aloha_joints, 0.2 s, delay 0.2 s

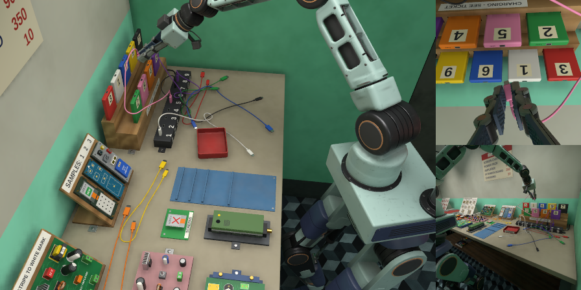R joints 70 47 26 75 19 24 -67, 570 -556 275, 68 -25 -69, 17 97 -19, 11. Torso joints 397. Base. Camera 547 647 1044, -13 -69 -71, -98 18 0
[1.217, 0.814, 0.455, 1.306, 0.331, 0.414, -1.177, 0.08, 0.397, 0.000, 0.000, 0.000]

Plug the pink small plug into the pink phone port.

[1.296, 0.954, 0.554, 1.286, 0.432, 0.335, -1.173, 0.00, 0.397, 0.000, 0.000, 0.000]
